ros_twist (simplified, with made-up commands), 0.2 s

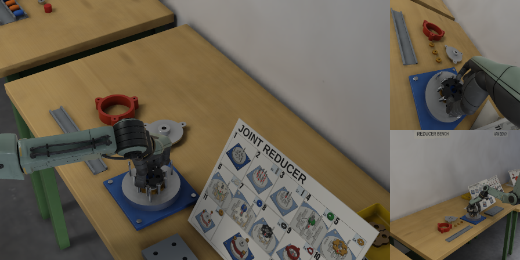R 550 197 889, 0 -1 -100, 38 92 -1, 38, tips 20 17 138, 20 94 139, 8 54 76, -13 51 67. Base. Camera 616 -888 1975, 4 75 -66, 100 -5 0

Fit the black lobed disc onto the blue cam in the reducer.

twist: {linear: {x: 0.007, y: 0.006, z: -0.006}, angular: {x: 0.01, y: 0.00, z: 0.17}}
gripper: {position: 0.022}
thumb: {thumb_x: 0.000, thumb_y: 0.000, thumb_z: 0.000}
index: {index_x: 0.000, index_y: 0.000, index_z: 0.000}
middle: {middle_x: 0.000, middle_y: 0.000, middle_z: 0.000}
ring: {ring_x: 0.000, ring_y: 0.000, ring_z: 0.000}
cmd_vel: {linear: {x: 0.000, y: 0.000}, angular: {z: 0.00}}
